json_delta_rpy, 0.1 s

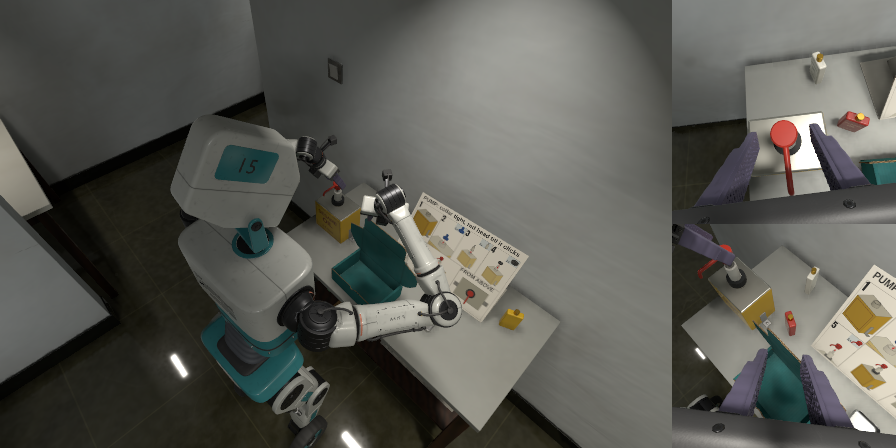R 467 -93 357, 36 35 -87, 56 -82 -10, 42. L 561 181 283, 50 -3 -87, -5 -100 0, 64. Base. Camera -198 -530 1252, 47 44 -76, 68 -73 0

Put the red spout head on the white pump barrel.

{"left": {"position": {"x": -12.2, "y": 1.0, "z": 12.1}}}
